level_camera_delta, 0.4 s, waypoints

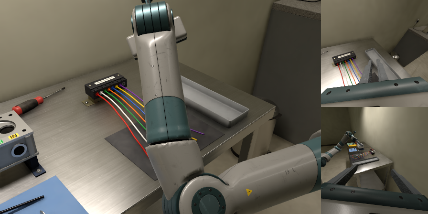R 598 234 1156, -91 32 -26, -24 12 96, 128. L 8 331 782, 7 57 82, 92 -36 18, 17. Base. Camera 542, 1 55 84, 100 -3 0

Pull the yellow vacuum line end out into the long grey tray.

R500500500500500500500 L461568511453463509490 B500500500
